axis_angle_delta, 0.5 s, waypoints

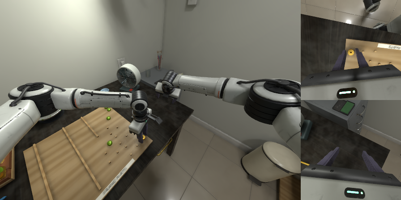R 689 -21 86, 52 0 -85, -22 -97 -14, 96. L 426 89 25, 0 0 -100, -96 30 0, 38. Base. Camera 154 12 529, 75 10 -65, 14 -99 0

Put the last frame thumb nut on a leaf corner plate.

right position: 0.0 0.0 0.0
left position: 0.0 0.0 0.0; rotation: -0.22 -0.97 -0.10 0.1; gripper: 0.0
base: 0.0 0.0 0.0
